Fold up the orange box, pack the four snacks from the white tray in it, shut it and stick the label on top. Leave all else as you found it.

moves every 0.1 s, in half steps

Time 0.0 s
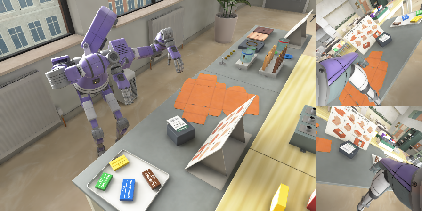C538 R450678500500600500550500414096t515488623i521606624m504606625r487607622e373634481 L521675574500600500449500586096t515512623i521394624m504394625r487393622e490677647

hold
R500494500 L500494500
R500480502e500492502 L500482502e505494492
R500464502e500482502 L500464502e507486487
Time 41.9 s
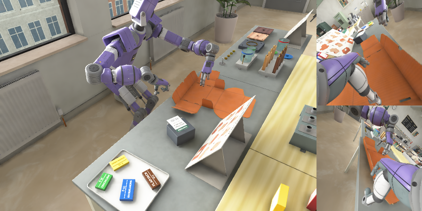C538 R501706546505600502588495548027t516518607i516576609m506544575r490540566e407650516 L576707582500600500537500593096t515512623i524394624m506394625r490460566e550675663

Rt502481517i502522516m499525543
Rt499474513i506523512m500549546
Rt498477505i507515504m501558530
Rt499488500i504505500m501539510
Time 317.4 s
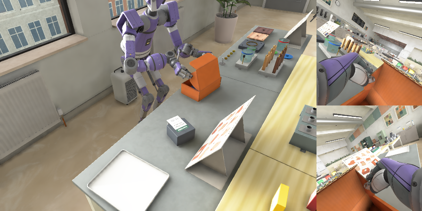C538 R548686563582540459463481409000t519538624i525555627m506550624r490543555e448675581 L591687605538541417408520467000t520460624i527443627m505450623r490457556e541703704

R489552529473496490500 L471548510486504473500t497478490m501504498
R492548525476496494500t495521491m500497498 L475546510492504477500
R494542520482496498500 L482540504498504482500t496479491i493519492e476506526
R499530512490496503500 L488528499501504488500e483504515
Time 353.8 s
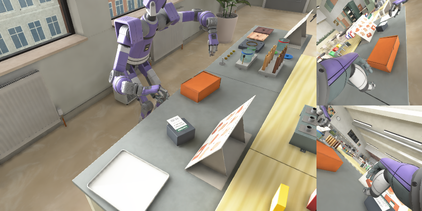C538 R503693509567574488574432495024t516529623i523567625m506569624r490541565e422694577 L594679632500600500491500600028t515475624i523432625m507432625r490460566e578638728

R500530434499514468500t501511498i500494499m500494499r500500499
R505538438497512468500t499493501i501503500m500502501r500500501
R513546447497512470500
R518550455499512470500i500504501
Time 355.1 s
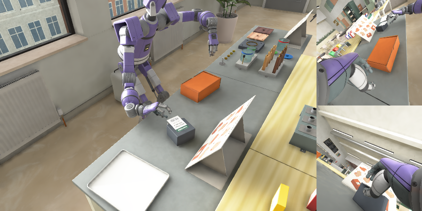C538 R507706493585547478545412488031t515524624i523570626m506570625r490540566e443696574 L594679632500600500491500600028t515475624i523432625m507432625r490460566e578638728

hold
hold
hold
R505502494
R507502489
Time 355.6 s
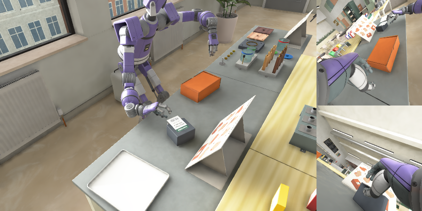C538 R508707492585547477545412488031t515524624i523570626m506570625r490540566e444696574 L594679632500600500491500600028t515475624i523432625m507432625r490460566e578638728

R512504481
R516504475500498500500
R516504473
R514502473
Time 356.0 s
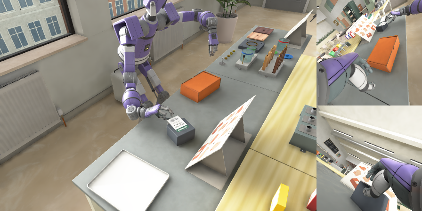C538 R511707488586547478545412488031t515524624i523570626m506570625r490540566e447691567 L594679632500600500491500600028t515475624i523432625m507432625r490460566e578638728

R514500475
R514500479
R510500483
R505500488
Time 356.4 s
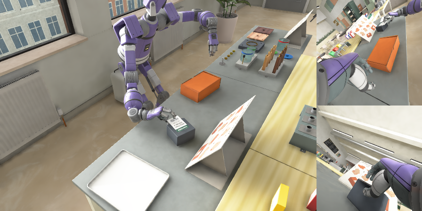C538 R513708483586547478545412488031t515524624i523570626m506570625r490540566e450686561 L594679632500600500491500600028t515475624i523432625m507432625r490460566e578638728

R503500494
hold
hold
Rt500502500i500497500m500498500
Rt500504500i500494500m500495500
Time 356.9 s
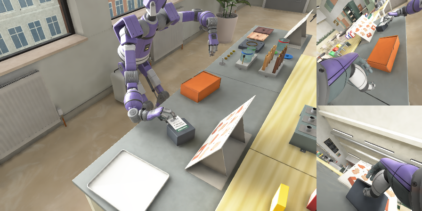C538 R514707482586547478545412488031t515524624i523569626m506570625r490540566e451685560 L594679632500600500491500600028t515475624i523432625m507432625r490460566e578638728

hold
Rt500504500i500494499m500495500
Rt500503500i500494499m500495500
Rt500503500i500495500m500495500
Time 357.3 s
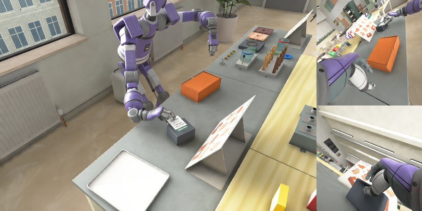C538 R514708482586547478545412488019t515529624i523562625m506563625r490540566e451685560 L594679632500600500491500600028t515475624i523432625m507432625r490460566e578638728

Rt500503500m500495500
Rt500503500i500496500m500495500
Rt500503500i500495500m500495500
Rt500504500i500495500m500495500
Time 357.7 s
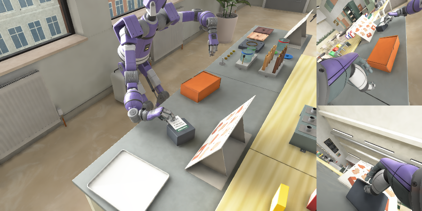C538 R514708482586547478545412488010t515532624i523556625m506557625r490540566e451685560 L594679632500600500491500600028t515475624i523432625m507432625r490460566e578638728

Rt500504500i500495500m500495500
Rt500504500i500498500m500495500
Rt500504501i500500499m500500499
Rt500504500m500501499
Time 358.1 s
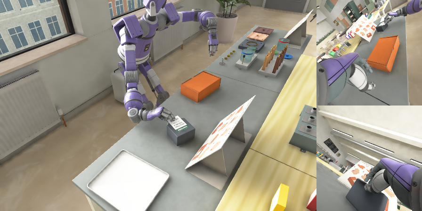C538 R514707482586547478545412488003t515536624i524554626m506554626r490540566e451685560 L594679632500600500491500600028t515475624i523432625m507432625r490460566e578638728

Rt500505500i500501500
Rt500502499m500499500
Rt500506498i499497499m500496499r500500499
Rt501510496i498493497m499493497r500500497
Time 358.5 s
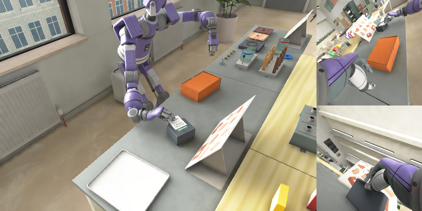C538 R514708482586547478545412488002t515539624i524555626m506555625r490540566e451685560 L594679632500600500491500600028t515475624i523432625m507432625r490460566e578638728

Rt501513495i498492497m499492496
R498498504r500500497
R495496508r500500497
R491492515t502511496
